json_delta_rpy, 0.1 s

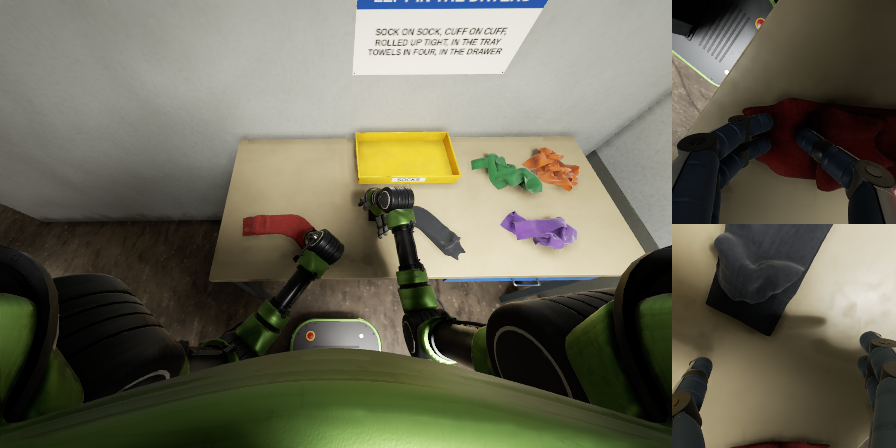R 523 -131 877, 0 0 -100, -86 -51 0, 126, tips 0 -75 145, 12 74 147, -12 74 147. L 385 61 839, -4 -3 -100, 80 59 -4, 21, tips 0 20 145, 12 -18 146, -12 -19 146. Base. Head 0 63. Camera 95 0 1674, 45 0 -89, 0 -100 0

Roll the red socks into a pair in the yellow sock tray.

{"left": {"position": {"x": 1.3, "y": 0.8, "z": 0.0}, "grip": 0.11, "thumb": {"thumb_x": 0.0, "thumb_y": -1.5, "thumb_z": -0.1}, "index": {"index_x": 0.0, "index_y": 2.3, "index_z": 0.1}, "middle": {"middle_x": 0.0, "middle_y": 1.5, "middle_z": 0.0}}}
